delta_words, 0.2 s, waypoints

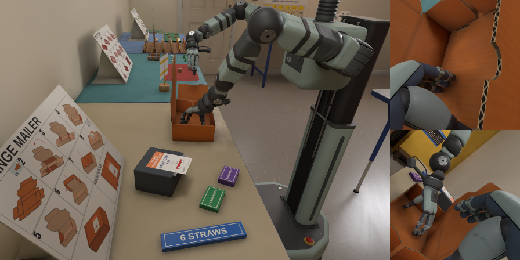R 13 343 1134, 1 88 -47, 0 -47 -88, 81, tips 13 -10 103, 18 89 104, 3 89 105, -11 90 102. L 21 506 912, -4 100 1, 76 4 -65, 81, tips 13 11 103, 18 -89 104, 3 -90 105, -11 -90 102. Base. Camera 1318, 2 50 87, 100 -4 0

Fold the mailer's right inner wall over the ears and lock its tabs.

R left 2 down 4 away 9 tipaway 0t500502501i500498501m500498500r500498500 L right 2 down 11 near 2 tipright 1 close 7t502487504i500500500m500509502r500501500 B500500500
